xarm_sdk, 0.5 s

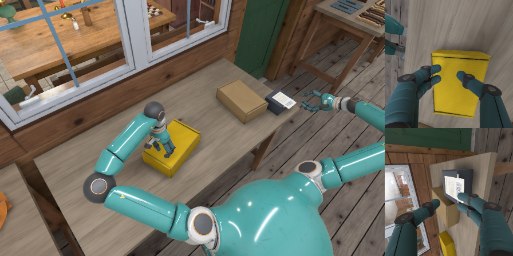R 483 -557 147, 82 28 -51, -48 -16 -86, 33, tips 0 -26 145, 12 24 146, -12 24 147. L 458 231 153, -7 -5 -100, 83 54 -9, 29, tips 0 24 145, 12 -23 147, -12 -23 147. Base. Camera -76 366 1006, 55 -28 -79, -40 -92 4
right.set_servo_cartesian([482.8, -557.0, 147.3, -120.4, 0.5, -71.3])
right.set_gripper_position(221)
right.move_thumb(0.0, -25.5, 145.1)
right.move_index(11.5, 24.5, 146.5)
right.move_middle(-11.5, 24.4, 146.5)
left.set_servo_cartesian([458.4, 230.6, 152.6, -175.0, -0.1, 123.1])
left.set_gripper_position(196)
left.move_thumb(0.0, 23.6, 145.4)
left.move_index(11.5, -22.5, 146.7)
left.move_middle(-11.5, -22.6, 146.6)
base.move(0.0, 0.0, 0.0)

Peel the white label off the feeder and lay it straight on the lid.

right.set_servo_cartesian([485.9, -550.9, 125.1, -120.5, 0.5, -71.3])
right.move_thumb(0.0, -25.4, 145.2)
right.move_index(11.5, 24.4, 146.5)
right.move_middle(-11.5, 24.5, 146.4)
left.move_thumb(0.0, 24.3, 145.9)
left.move_index(11.5, -22.4, 147.0)
left.move_middle(-11.5, -22.5, 147.0)
base.move(0.0, 0.3, 0.0)
